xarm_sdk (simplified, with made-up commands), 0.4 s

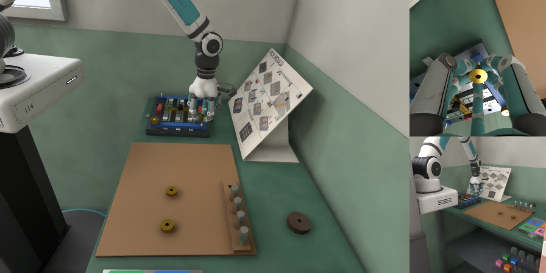R 559 236 77, 0 0 -100, -97 -26 0, 23, tips 0 -19 145, 19 -6 146, 12 16 146, -11 16 146, -18 -6 145. Base. Camera 601 -517 502, -3 83 -56, 99 9 8
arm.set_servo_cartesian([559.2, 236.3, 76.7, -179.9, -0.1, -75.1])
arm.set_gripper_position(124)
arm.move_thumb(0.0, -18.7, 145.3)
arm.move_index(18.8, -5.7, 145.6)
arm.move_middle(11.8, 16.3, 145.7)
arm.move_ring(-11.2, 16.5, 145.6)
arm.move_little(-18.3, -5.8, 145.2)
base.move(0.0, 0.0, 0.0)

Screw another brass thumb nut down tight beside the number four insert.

arm.set_servo_cartesian([559.3, 235.7, 74.9, -180.3, 0.2, -75.1])
arm.set_gripper_position(43)
arm.move_thumb(0.0, -2.3, 135.7)
arm.move_index(-4.3, 7.1, 128.6)
arm.move_middle(-2.8, -6.2, 129.2)
arm.move_ring(3.0, -6.4, 128.6)
arm.move_little(4.5, 4.8, 129.6)
base.move(-0.2, 0.0, 0.0)
